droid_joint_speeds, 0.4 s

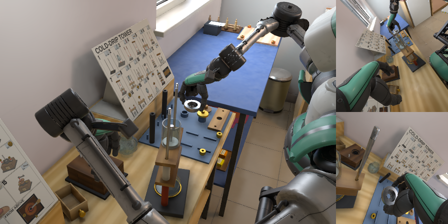R joints 122 52 -109 133 65 -81 93, 432 -130 1028, 1 -1 -100, 98 -18 1, 35, tips 15 12 125, 15 79 125, 7 45 63, -10 43 56, -22 42 51. L joints 72 60 -39 87 106 -97 -50, 490 298 1100, 0 0 -100, -21 98 0, 66, tips 15 -6 124, 24 -86 125, 6 -87 126, -10 -40 66, -21 -39 60. Torso joints 269. Base. Camera 186 704 1565, 31 -78 -55, -92 -40 4

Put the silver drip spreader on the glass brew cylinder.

[0.09, -0.55, 0.33, 0.00, 0.35, -0.12, 0.17, 0.80, 0.000, 0.000, 0.000, 0.000, 0.000, 0.000, 0.000, 0.000, 0.000, 0.000, 0.000, 0.000, 0.000, 0.000, 0.000, 0.00, 0.00, 0.00, 0.00, 0.00, 0.00, 0.00, 0.32, 0.000, 0.000, 0.000, 0.000, 0.000, 0.000, 0.000, 0.000, 0.000, 0.000, 0.000, 0.000, 0.000, 0.000, 0.000, 0.000, 0.000, 0.000, 0.000]
